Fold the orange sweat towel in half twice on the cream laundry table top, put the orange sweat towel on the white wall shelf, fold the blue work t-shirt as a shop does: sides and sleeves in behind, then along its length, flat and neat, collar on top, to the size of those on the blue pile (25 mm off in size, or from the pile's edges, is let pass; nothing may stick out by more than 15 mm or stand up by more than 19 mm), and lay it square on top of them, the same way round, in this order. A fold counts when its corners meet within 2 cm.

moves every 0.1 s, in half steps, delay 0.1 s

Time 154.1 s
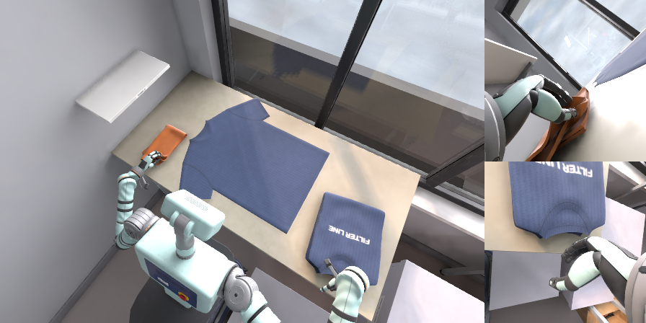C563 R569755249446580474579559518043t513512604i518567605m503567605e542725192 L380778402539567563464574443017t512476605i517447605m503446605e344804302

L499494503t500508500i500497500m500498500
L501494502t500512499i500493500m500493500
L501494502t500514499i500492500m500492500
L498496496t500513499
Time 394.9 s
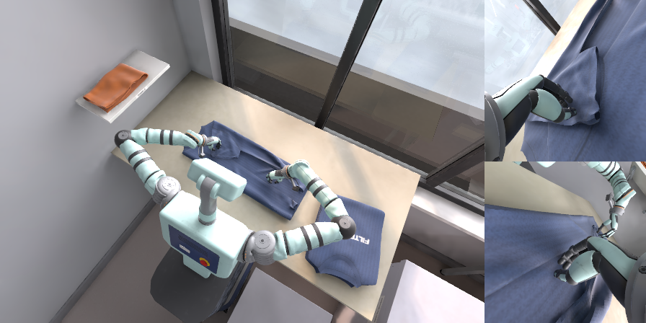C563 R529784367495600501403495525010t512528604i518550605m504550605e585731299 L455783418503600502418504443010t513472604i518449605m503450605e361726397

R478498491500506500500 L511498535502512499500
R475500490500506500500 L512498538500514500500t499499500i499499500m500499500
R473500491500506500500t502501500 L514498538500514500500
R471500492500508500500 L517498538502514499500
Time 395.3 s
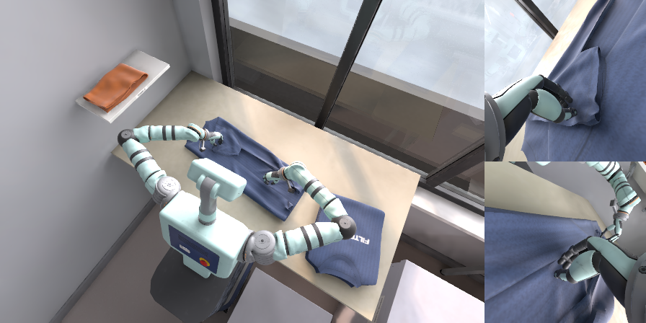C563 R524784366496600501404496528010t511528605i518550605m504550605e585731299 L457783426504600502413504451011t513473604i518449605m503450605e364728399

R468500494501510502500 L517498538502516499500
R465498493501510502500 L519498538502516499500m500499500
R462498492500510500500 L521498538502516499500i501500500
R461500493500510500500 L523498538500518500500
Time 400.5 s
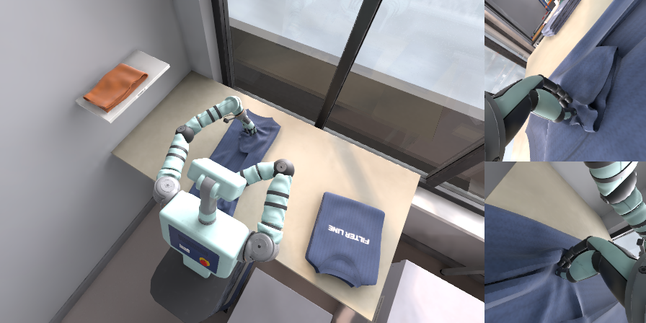C563 R451784365499600504459496591003t512531604i517547605m504547605e532720353 L500783441504600498415504553010t513472605i518450606m504449605e421746416

R499504503501508502500 L507502496500512500500m500499501
R501502502501510502500 L507502496501512502500
R501502502500510500500 L507502496501512502500i500499500
R499502503500508500500 L507502496500510500500t499499500
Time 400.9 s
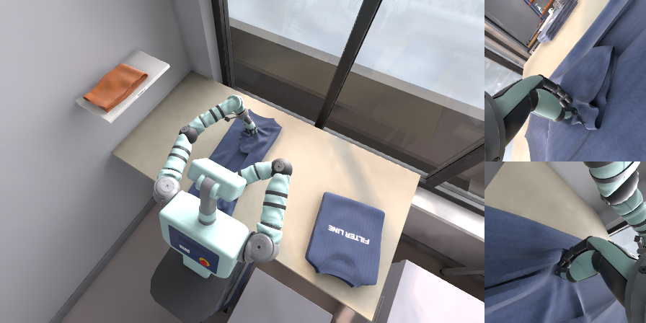C563 R451784366498600504466495594003t512531604i517547605m504547605e530719354 L502783441504600498421504561010t514472605i518450606m504449605e426746415

R499502503500508500500 L506502495500510500500m499499500
R499502503500510500500 L508502494501512502500t498499499
R499502503500510500500 L509502496501512502500
R498502501500508500500 L507502496501510502500t498499499
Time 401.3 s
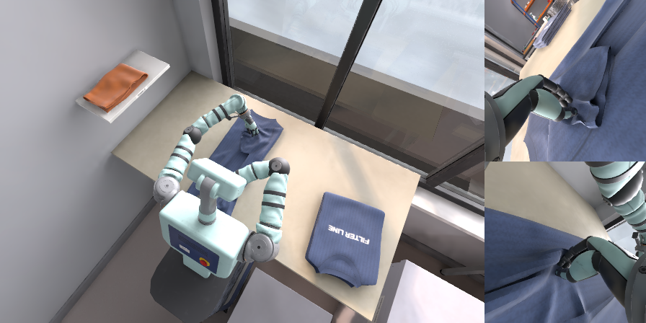C563 R450784366499600504472496596003t512531604i517547605m504547605e527717354 L504783440503600497427504568010t514472605i518449606m503449605e431746414

L504500496501506502500i500499500
R500502500500502500500 Lt498500500
L499502498500500500500t498500500
Li500499500m501499501
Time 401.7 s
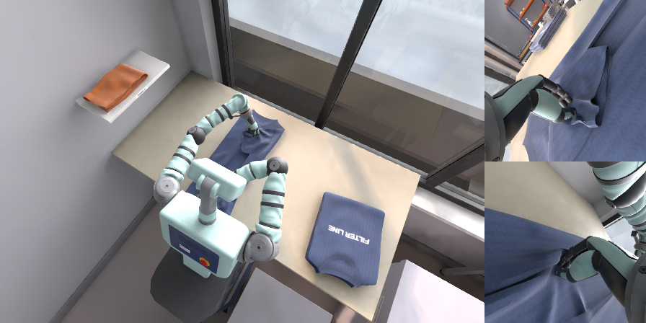C563 R450784367499600504476496597003t512531604i517547605m504547605e526716354 L505783440503600497431504572009t513471604i518449605m503449605e435745413

hold
L498500496t498503501i500497500m501497501
R502492499t501498500i500503500m500502500 L498484496t498509500i500492499m500491500
R503476501t501494501i500507501m500506501 L497464499t498510500i500491499m500490500
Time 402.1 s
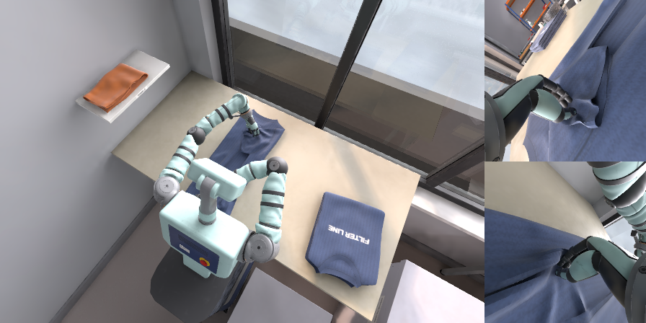C563 R450784367499600504476496597003t512531604i517547605m504547605e526716354 L505783440503600497431505572012t513472604i518448605m504448606e435745413

R503464501t501491500i500510500m500509500 L498452496500496500500i500495500m500494500e508492498
R502460499t500492500i500508500m500508500 L496450493499492498500t501502500i500499501m500499500e502500499
R504460500 L495454494499486498500t501499500i500501501m500502500
R508460503502500499500 L495456494498480496500
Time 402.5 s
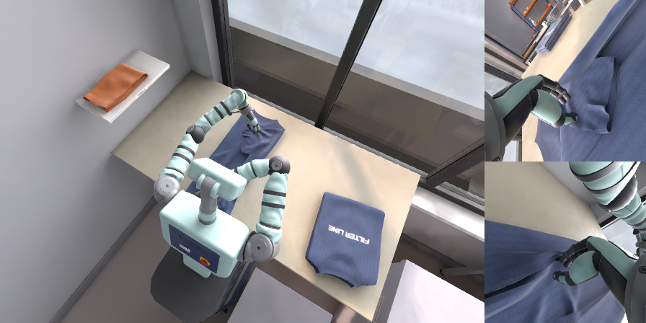C563 R451777367499600504476496597021t513523604i517556605m503556605e527712352 L505773440504600497428505569027t512481604i518441605m504441606e434743413

R513460504503500501500 L490458494496478496500t501499500i500501500
R518460505 L487458493496478496500
R523462506 L487458491497480495500
R528462506502500499500 L486460489497480495500
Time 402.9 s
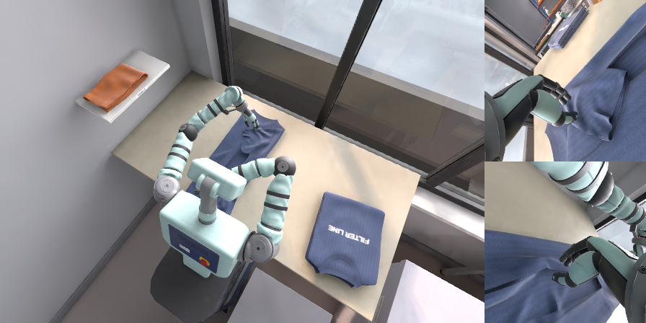C563 R454768369498600505476494597023t513521604i517557605m503557605e531707349 L503764439508600495417509556025t513479604i518442605m504442606e426742415

R531464505 L483466488496478496500
R534466505 L479470488496478496500
R535468507 L478476487497480495500
R537472506502500499500 L478480487497482495500
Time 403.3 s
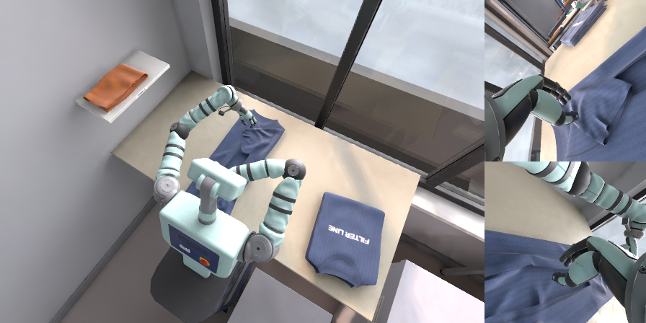C563 R461761371498600506476494597024t513521604i517557605m503557605e539704344 L499757437513599495410513541025t513479604i518442605m504442606e415741417

R537474506 L479486488496484497500
R534478505 L480490487496486497500
R521486503 L487494491497490499500
hold
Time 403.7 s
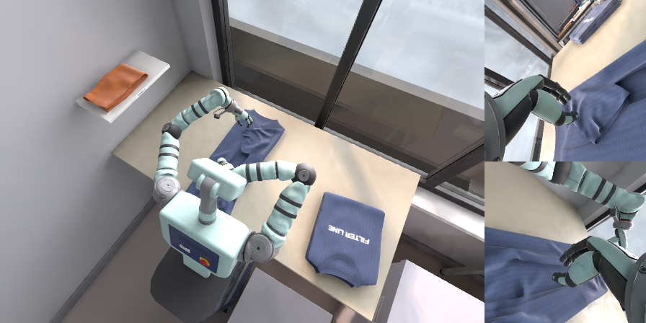C563 R469756373499600507476493597024t513521604i517557605m503557605e548703339 L494755435516599495406517530025t513479604i518442605m504442606e406741417

R501498497501500502500
R501498497
hold
hold
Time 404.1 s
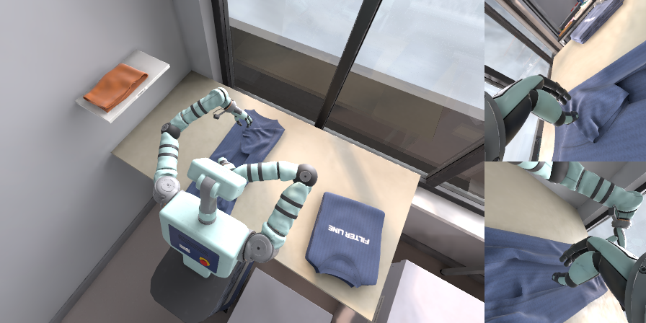C563 R469756373498600507476493597024t513521604i517557605m503557605e549704339 L494755435515599495406516529025t513479604i518442605m504442606e405741417

hold
hold
L503496496
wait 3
B496505499
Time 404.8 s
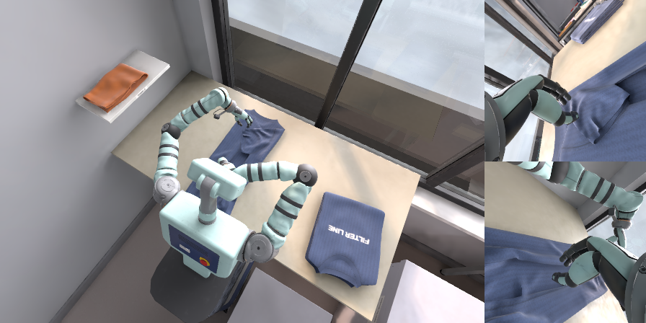C563 R469756373498600507476493597024t513521604i517557605m503557605e549704339 L494755435515599494406516529025t513479604i518442605m504442606e405741417

B487514499
L493494495501500497500 B477524498
R487494496501500497500 L486492494 B468533497
B463539496
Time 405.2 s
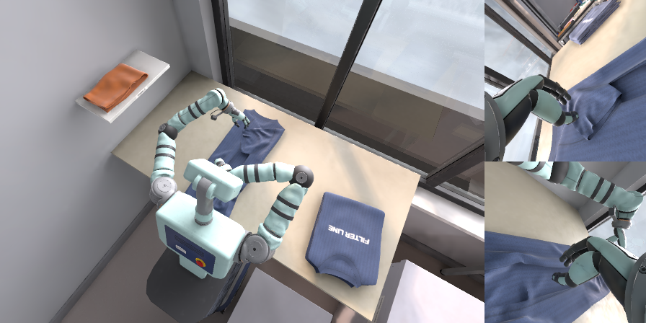C563 R463756371497600507476493597024t513521604i517557605m503557605e541703336 L488755433515599495406516529025t513479604i518442605m504442606e397741415

B462541496
B464538497
B469532497
B478524498
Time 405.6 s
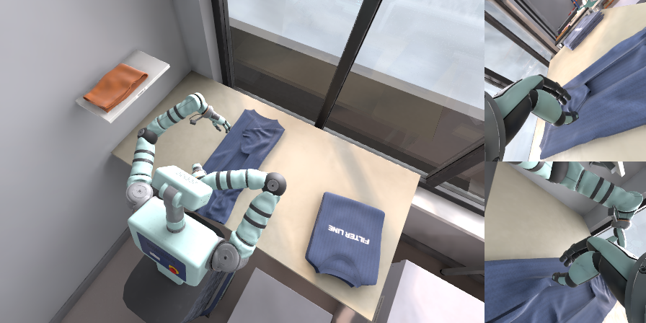C563 R438756365499600507477493597024t513521604i517557605m503557605e519703330 L465755427517598494406517530025t513479604i518442605m504442606e376741410

B488514499
B492505500
B485502499
B472504498
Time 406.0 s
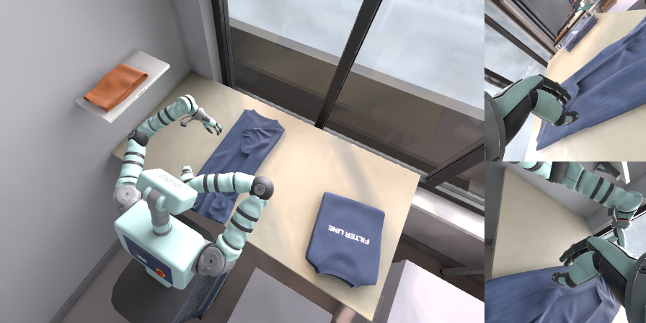C563 R430756363499600507478493597024t513521604i517557605m503557605e510704327 L456755424516599494406517531025t513479604i518442605m504442606e367741408

B459506498
B449507498
B446508498
B447508497
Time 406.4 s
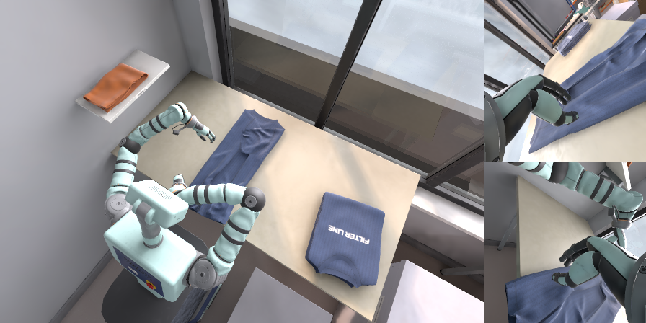C563 R419756349499600507478493597024t513521604i517557605m503557605e498703313 L446754410516599495407517531025t513479604i518442605m504442606e356741395

B453507497
B464506498
B478504499
L504500503
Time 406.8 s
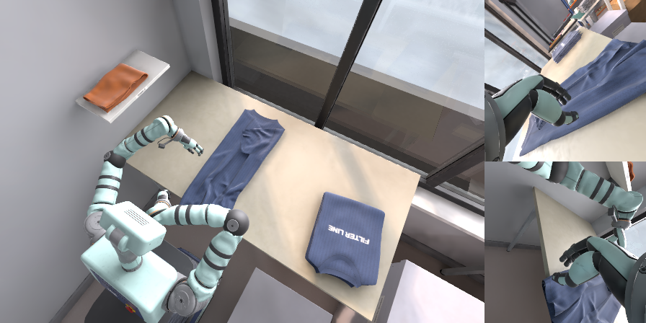C563 R407756333499600507479493597024t513521604i517557605m503557605e486704297 L434754394516599494407517532025t513479604i518442605m504442606e345741379

hold
hold
hold
hold
